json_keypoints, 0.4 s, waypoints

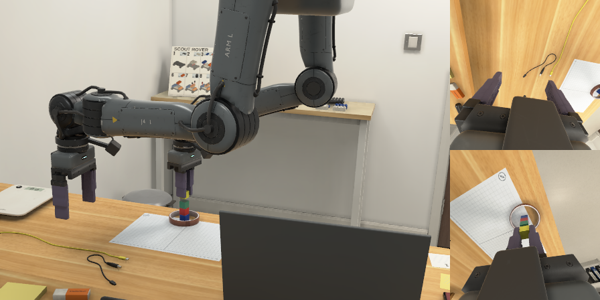R 343 -236 88, 0 0 -100, -26 -97 0, 19. L 434 162 181, 0 0 -100, 0 -100 0, 94. Base. Camera -206 1144 629, 29 -92 -27, -95 -31 2
{"right": {"points": [342.9, -235.5, 207.9, 348.3, -216.9, 87.9, 338.2, -254.5, 88.0]}, "left": {"points": [434.1, 162.1, 301.2, 434.1, 105.2, 181.2, 434.1, 219.2, 181.3]}, "base": [0.0, 0.0, 0.000]}

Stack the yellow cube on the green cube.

{"right": {"points": [341.7, -235.1, 204.0, 346.0, -220.2, 84.0, 338.1, -250.3, 84.0]}, "left": {"points": [434.0, 162.1, 301.2, 434.0, 105.1, 181.2, 434.0, 219.1, 181.2]}, "base": [-0.1, -0.1, 0.000]}
